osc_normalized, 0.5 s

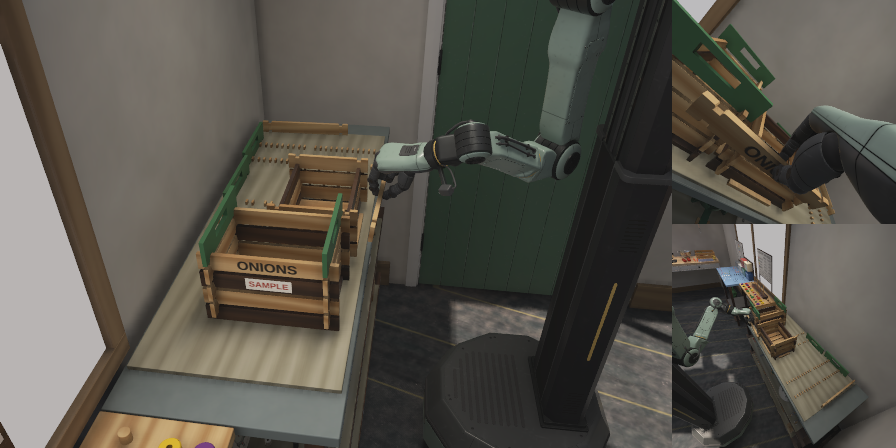R 460 123 217, 27 -31 -91, 93 -14 33, 0, tips 20 45 148, 22 68 149, 8 53 79, -13 45 71. Base. Camera 421 1273 948, 10 -81 -58, -99 -12 -1

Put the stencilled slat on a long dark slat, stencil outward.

[0.189, -0.527, 0.146, -0.001, 0.078, -0.028, 1.00, 0.000, 0.000, 0.000, 0.000, 0.000, 0.000, 0.000, 0.000, 0.000, 0.000, 0.000, 0.000, 0.000, 0.000, 0.000]
